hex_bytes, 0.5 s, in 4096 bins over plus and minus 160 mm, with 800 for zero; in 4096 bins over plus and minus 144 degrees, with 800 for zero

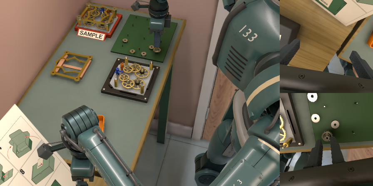R 76 873 1067, 2 100 -2, 15 2 99, 18. L -112 803 464, 0 100 0, 3 0 100, 110. Base. Camera 940, 1 73 68, 100 -1 0

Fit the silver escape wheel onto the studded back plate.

7F08098688028017F7D61800800800800800800000800800800
